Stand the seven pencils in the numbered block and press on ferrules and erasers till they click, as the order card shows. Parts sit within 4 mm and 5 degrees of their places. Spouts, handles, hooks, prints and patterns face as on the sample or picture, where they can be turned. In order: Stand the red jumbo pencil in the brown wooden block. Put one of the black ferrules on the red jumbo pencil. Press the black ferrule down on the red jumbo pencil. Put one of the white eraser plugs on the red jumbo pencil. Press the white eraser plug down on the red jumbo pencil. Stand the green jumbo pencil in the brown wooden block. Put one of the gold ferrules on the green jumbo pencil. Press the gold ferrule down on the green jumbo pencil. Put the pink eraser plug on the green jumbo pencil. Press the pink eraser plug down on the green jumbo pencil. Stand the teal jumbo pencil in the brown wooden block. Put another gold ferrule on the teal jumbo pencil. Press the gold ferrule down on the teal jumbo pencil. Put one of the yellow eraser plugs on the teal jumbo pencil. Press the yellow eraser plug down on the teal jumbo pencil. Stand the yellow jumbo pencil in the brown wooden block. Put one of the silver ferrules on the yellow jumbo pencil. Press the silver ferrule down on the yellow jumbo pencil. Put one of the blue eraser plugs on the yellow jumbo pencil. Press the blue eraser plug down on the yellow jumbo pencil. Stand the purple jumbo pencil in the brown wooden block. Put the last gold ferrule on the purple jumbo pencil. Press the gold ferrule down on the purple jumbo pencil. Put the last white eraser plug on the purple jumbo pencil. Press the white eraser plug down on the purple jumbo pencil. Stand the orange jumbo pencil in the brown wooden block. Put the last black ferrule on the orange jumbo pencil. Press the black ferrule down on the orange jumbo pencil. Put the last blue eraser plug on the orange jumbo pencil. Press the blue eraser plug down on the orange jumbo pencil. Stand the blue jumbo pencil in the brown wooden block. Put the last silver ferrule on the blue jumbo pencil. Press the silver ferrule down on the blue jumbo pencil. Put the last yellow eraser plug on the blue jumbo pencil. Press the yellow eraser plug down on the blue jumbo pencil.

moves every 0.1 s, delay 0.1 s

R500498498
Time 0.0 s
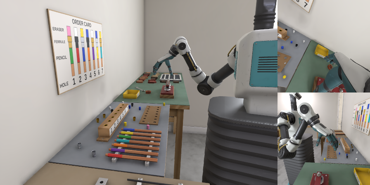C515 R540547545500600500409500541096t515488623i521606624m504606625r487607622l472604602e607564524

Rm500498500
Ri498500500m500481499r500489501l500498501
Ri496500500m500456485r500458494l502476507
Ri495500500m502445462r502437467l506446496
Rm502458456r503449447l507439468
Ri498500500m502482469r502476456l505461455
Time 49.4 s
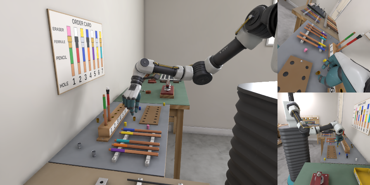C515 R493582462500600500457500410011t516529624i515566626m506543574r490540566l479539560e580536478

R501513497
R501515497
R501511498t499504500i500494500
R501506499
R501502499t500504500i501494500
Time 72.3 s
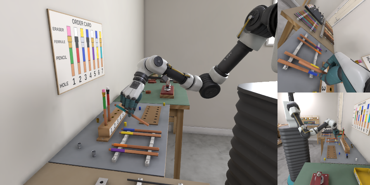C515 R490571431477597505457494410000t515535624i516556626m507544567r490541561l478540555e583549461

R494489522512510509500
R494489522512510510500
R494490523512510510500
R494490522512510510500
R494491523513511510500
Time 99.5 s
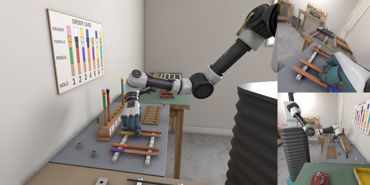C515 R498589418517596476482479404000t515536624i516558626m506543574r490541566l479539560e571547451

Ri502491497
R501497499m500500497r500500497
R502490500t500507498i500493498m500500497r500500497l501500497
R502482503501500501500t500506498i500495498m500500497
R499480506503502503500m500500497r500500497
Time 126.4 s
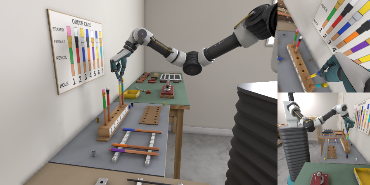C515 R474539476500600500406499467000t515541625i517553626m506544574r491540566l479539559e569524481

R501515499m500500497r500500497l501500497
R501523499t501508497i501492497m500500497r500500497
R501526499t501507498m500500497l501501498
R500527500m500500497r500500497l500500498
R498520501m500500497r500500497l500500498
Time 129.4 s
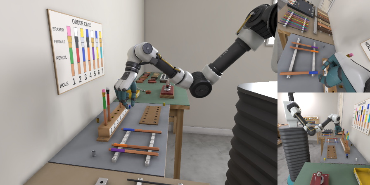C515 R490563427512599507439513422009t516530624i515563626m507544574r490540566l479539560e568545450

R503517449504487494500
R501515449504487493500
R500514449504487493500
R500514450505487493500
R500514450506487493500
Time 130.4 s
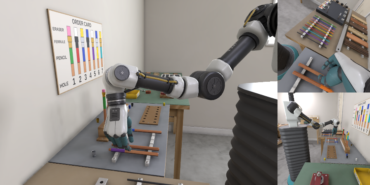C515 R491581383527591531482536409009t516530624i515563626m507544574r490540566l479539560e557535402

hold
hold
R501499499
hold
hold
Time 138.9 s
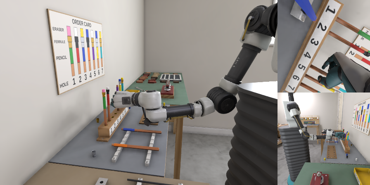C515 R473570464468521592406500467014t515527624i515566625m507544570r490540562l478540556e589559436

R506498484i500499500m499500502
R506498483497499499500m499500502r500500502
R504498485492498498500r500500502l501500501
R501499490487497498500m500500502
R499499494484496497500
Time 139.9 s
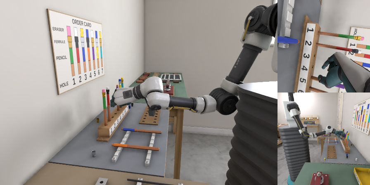C515 R473571455461557572410491458012t515528624i515566625m506544574r490540566l478539559e590560434

R493500499482495496500
R488500502484494495500
R481501504486494494500
R470503503490494492500
R461506502495494490500
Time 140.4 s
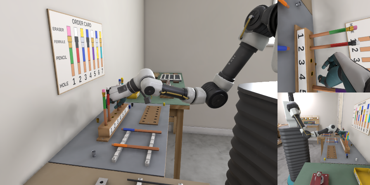C515 R465574455461579548413487453012t515528624i515566625m506544574r490540566l478539559e583556444

R459509501499494489500
R466512500501494490500
R480514500502495494500
R492513501501497498500
R499508501500499499500
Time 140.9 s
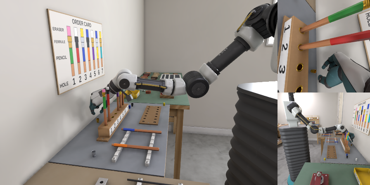C515 R448581456470585544417500444012t515528624i515566625m506544574r490540566l478539559e561542440

hold
hold
hold
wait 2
R501505500
R500513500
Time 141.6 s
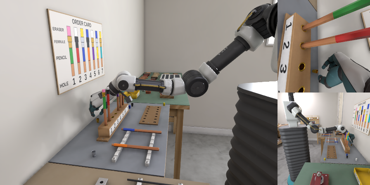C515 R448582456471585544417500444012t515528624i515566625m506544574r490540566l478539559e560541439

R500515499
R500511499t500504500i500495500
R501506499
Rt499504500i500495500
R502499499t500504500i501495500
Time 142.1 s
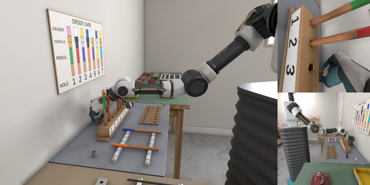C515 R448589457471585544417500444007t515531624i515562625m506544574r490540566l478539559e559541438

Rt500504500i501495500
Rt500500499i500499500
Rt500502499i500497499m500499499r500501499l501500499
R501497500m500499498r500501498l501501498
R501489500t500504500i500496499m500500497
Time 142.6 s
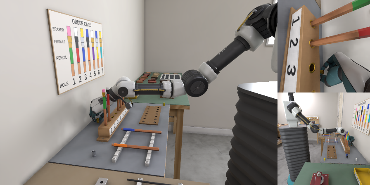C515 R448589456470585544417500444004t515532624i516559626m506544574r490540566l479539559e559541438

R502480499501501501500r500500498
R506473498501503501500r500500498l500500499
R511468498501506500500
R514460502501510499500
R516455506500513499500
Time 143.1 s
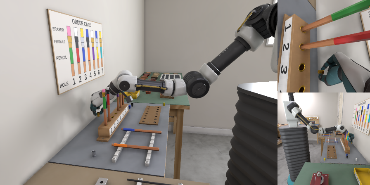C515 R450579456472584546415500448004t515533625i516559626m506544571r490541563l479540557e561543439

R515452509500515499500
R513451511500515499500
R514450510500514499500
R518452509500513500500
R523455507500512501500
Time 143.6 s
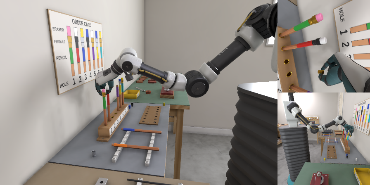C515 R458555461486585551404501471004t515533625i516559626m506544571r490540563l479540557e560542440

R527460505500512501500
R527469503500510500500
R523480502500508500500
R515493501501505500500
R508503500501503499500
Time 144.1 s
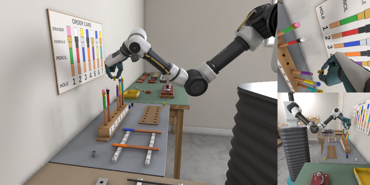C515 R471537464494585553400500490004t515533625i516559626m506544571r490540563l479540557e560541442

R504504500
R502501499
hold
hold
R501504499
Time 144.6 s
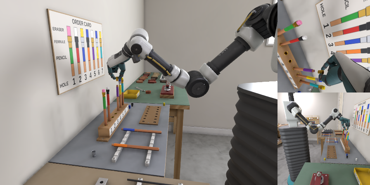C515 R473539465497584553400501493004t515533625i516559626m506544571r490540563l479540557e562542442

R501510498
R501511498
R501508499
R501506499
R501505499
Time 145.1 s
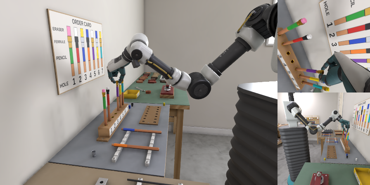C515 R473544464497584553400501493004t515533625i516559626m506544571r490540563l479540557e564544441

R501503499
hold
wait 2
Rt500502499i500498499
R502498499t501500500i500499500
Rt500498500i500502500
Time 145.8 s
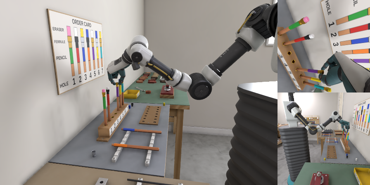C515 R472545464497584553400501493004t515533625i516559626m506544571r490540563l479540557e564545441

Rt500496500i500504500
R502495500499500501500
R502492500498500500500t500499500i499504500m500500501r500500501
R502489500493500500500i499502500m500500502r500500502l500500502
R501488501489500499500t500501500
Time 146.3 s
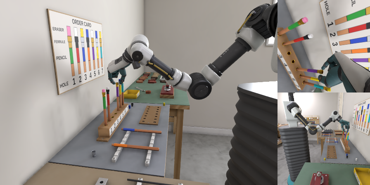C515 R473544465496585552400500493010t515529625i516563626m506544571r490540563l479540557e564545442

R500489503485500499500m500500502r500500502
R499492504482500499500t500506500i501494500m500499502r500500502l500499501
R500495503484500499500
R501497501487500499500t500506500i501494500
R501498500489500499500t500506500i501494500
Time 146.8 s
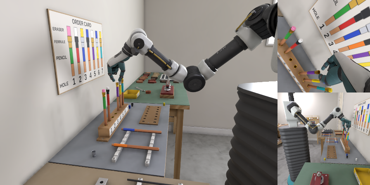C515 R472541465498596528400500493003t515534625i516560626m506543574r490540566l478539559e562539454

R501498500489500500500t500505500i501494500
R501499501486500500500t500506499i501494499
R501499502484500499500t500504499
R502500502489501499500t501507497i501492497m500500498r500500498l501501499
R501501500t500505498i500495498m500500497r500500497l501501497
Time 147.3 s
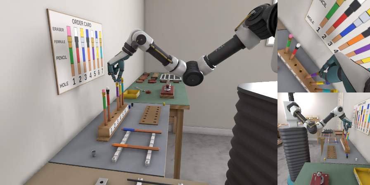C515 R472541465500600504400500493000t515540625i517553626m506543575r490540566l478539559e565534466

R501504498m500500497r500500497
R501508498t500504499m500500497r500500497l500500498
R501515499t501506498i501494498m500500497l500501498
R502522500t501507498i501493498m500500497r500500497
R502526500m500500497l500501498
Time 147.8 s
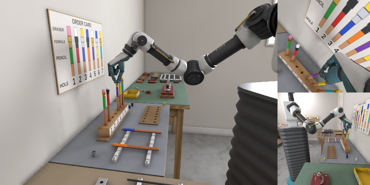C515 R472543465498600500400498493000t515541624i517552625m506543570r490540562l479540556e566534467

R501528501m500500497r500500497l500500498
R500522501m500500497r500501498l500501498
R500515500
R500513500
R501513499m500501499r499501499l500500499
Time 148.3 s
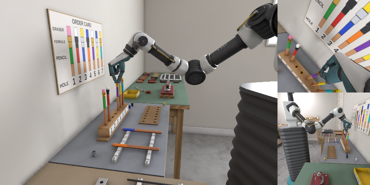C515 R472543465497600500400497493000t514541624i517551625m506543566r490541559l478541553e566534467

hold
hold
hold
R501504499
R500495500
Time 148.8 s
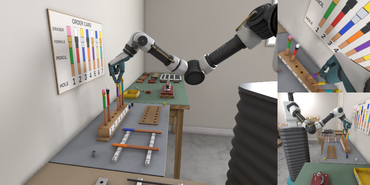C515 R472543465498600500400498493000t514541624i517551625m506544565r490542558l478541552e566534468

R495487505501499499500r500501499
R491480511502499501500
R486483522504500501500t501503499i500498499m500500502r500500501l501500501
R484494532506500501500t501494500i499507500m500500506r500498505l501499504
R486507539507500501500t501488500i499513500m500500506r500498507l501498507
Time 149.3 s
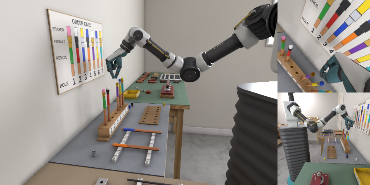C515 R468538471499600503400499493000t514541624i517552625m506544565r490542557l478541552e561529467

R490518542508500501500m500500504r500499506
R496524542508500501500i499509500m500500502r500499504l500499504
R501527540508500501500m500500502r500500502
R506530538508500501500m500500502
R509530536508500501500t500499500m500500502
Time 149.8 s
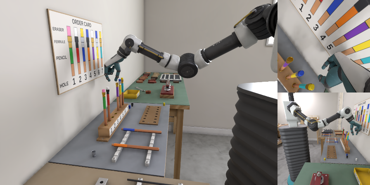C515 R463548494499599516400500492010t515529624i515565625m506544572r490540566l478539559e561526471

R511532535507500500500
R512532535507500500500m500499501
R513533535508500501500
R513532533508501501500
R513532530507501501500
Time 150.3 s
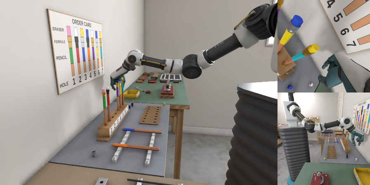C515 R468566514498596529400500492011t515528624i515566625m506544574r490540566l478539560e568528476

R513531524506500501500
R510526514504500501500
R506519505
R502509500
hold
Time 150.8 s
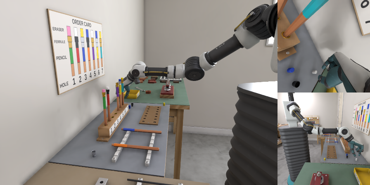C515 R473582526498593537400500493011t515528624i515566625m506543574r490540566l478539560e570530476

hold
hold
hold
R502505499
R501512499501500500500
R501514498
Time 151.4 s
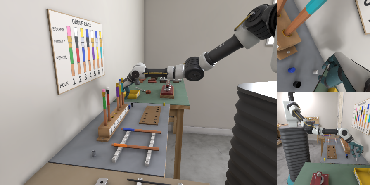C515 R473584526497593537400500493011t515528624i515566625m506543574r490540566l478539560e570531475

R501510498t499504500i500496500
R502505499
R502501499t500504500i500496500
Rt500503500i500495500
Rt500503500
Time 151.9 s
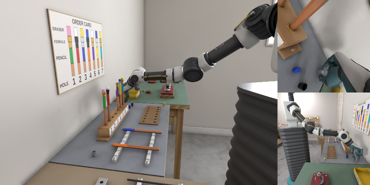C515 R473589526498593538400500493006t515532624i515562625m506543574r490540566l478539560e568531473

Rt500503500i501495500
Rt500504500i501495500
Rt500501499i500497499
Rt500502499m500500498r500500498l501500498
Rm500500497
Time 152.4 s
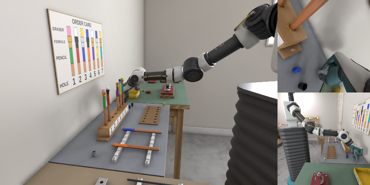C515 R473589526497593538400500493002t515534625i516558626m506543574r490540566l478539560e567531473

R503498499r500500497l500500498
Rm500500498
hold
hold
R501488498
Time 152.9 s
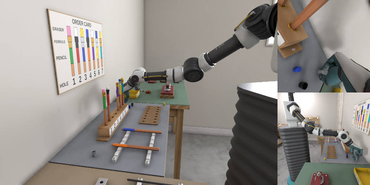C515 R473589526497593538400500493002t515534624i516558625m507544571r490540563l478539557e568531473

R501479497500499500500
R498471492500497500500
R494468485500494500500
R490464475500490499500
R489462468500488499500
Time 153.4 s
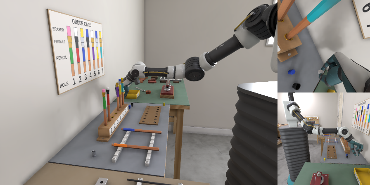C515 R472579523496593538401500488002t515534624i516558625m507544571r490540563l478539557e570531476

R488461463500486499500
R490462462500485499500
R493463462500485500500
R495463462500485500500
R498463461499485500500
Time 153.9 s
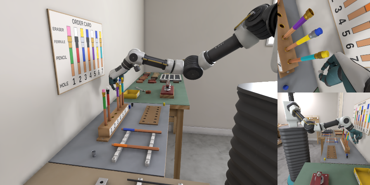C515 R465560504487592536407502463002t515534624i516558625m507544571r490540563l478539557e568529476

R501463461499485501500
R506464461499485501500
R511467460499485501500
R515470459499486500500
R517474459499487500500
